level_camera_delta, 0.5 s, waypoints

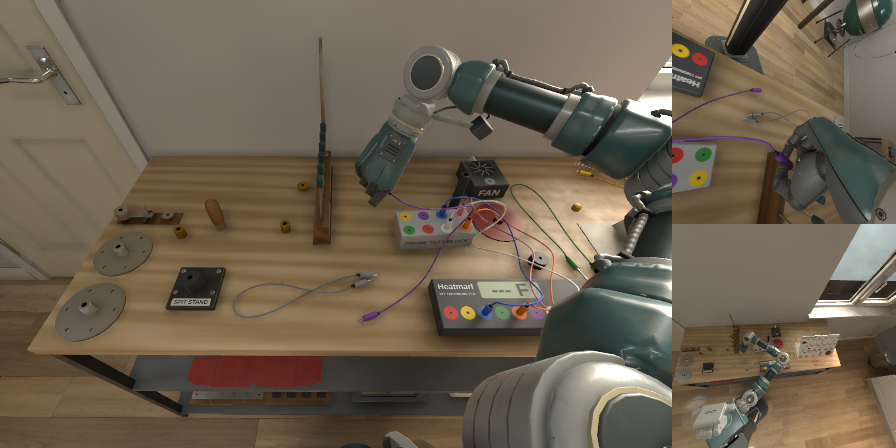R 81 408 439, -10 92 39, -50 29 -82, 1, tips 19 35 106, 19 56 107, 6 45 63, -10 43 56, -22 42 51. Base. Camera 596, 0 76 65, 100 0 0

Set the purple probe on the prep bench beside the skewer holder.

R450604468475476508499t500504499i502493496r500500500l501499501 B500500500
